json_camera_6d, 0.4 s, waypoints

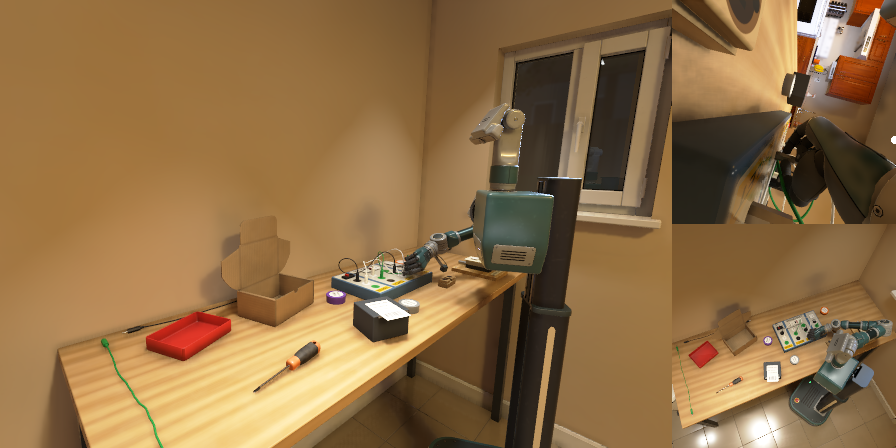R 258 193 1304, -89 43 12, -8 13 -99, 0, tips 15 37 105, 18 58 108, 6 46 63, -10 44 56, -22 42 51. Base. Camera 453, 2 -99 -16
{"arm": {"position": [0.258, 0.193, 1.304], "rotation": [0.442, 0.893, 0.081, -0.076, 0.127, -0.989], "gripper": 0.000, "thumb": [0.015, 0.037, 0.105], "index": [0.018, 0.058, 0.108], "middle": [0.006, 0.046, 0.063], "ring": [-0.010, 0.044, 0.056], "little": [-0.022, 0.042, 0.051]}, "base": [0.000, 0.000, 0.000]}

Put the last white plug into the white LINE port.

{"arm": {"position": [0.258, 0.190, 1.305], "rotation": [0.443, 0.893, 0.084, -0.076, 0.131, -0.988], "gripper": 0.000, "thumb": [0.021, 0.062, 0.087], "index": [0.024, 0.034, 0.090], "middle": [0.006, 0.046, 0.063], "ring": [-0.010, 0.044, 0.055], "little": [-0.021, 0.042, 0.051]}, "base": [0.000, 0.000, 0.000]}
